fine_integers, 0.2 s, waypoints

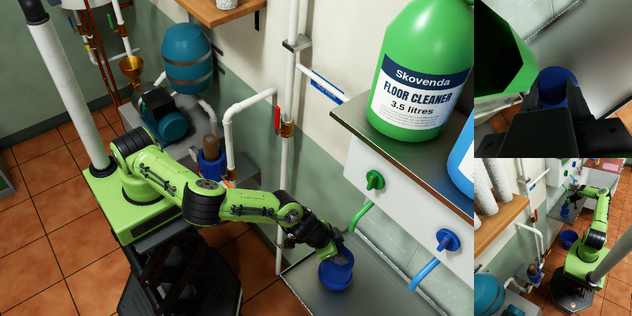R 367 -484 353, 50 -25 -83, -45 -89 0, 39. Camera -140 -805 1371, 35 57 -74, 83 -56 -5
36746,-48436,35307,28059,-6698,8518,3860

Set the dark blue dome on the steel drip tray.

37470,-48888,34237,28011,-6704,8570,2900
